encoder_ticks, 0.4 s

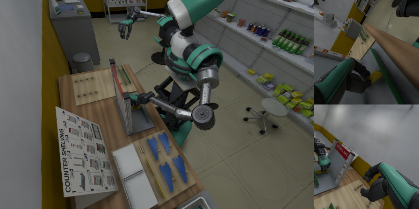R joints 103 138 -85 135 144 -53 -47, 304 -353 1094, 34 39 -85, 75 43 50, 24, tips 15 28 124, 23 66 125, 6 66 125, -10 40 66, -21 39 60. L joints 70 57 -94 121 62 -31 -27, 395 49 804, 32 -6 -94, 0 100 -6, 0, tips 15 -39 124, 24 -51 125, 6 -52 124, -10 -42 56, -22 -41 51. Torso joints 248. Base. Camera 602 677 1582, -35 -56 -75, -89 44 9
3225,3619,1084,3579,3691,1448,1517,24,15,28,124,23,66,125,6,66,125,-10,40,66,-21,39,60,2844,2693,975,3430,2754,1691,1744,0,15,-39,124,24,-51,125,6,-52,124,-10,-42,56,-22,-41,51,248,0,0,2048

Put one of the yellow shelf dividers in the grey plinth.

3225,3620,1084,3579,3691,1448,1517,24,15,28,124,23,66,125,6,66,125,-10,40,66,-21,39,59,2854,2679,967,3401,2835,1684,1701,0,17,-55,117,22,-42,122,5,-46,121,-10,-42,56,-21,-41,51,248,0,0,2048
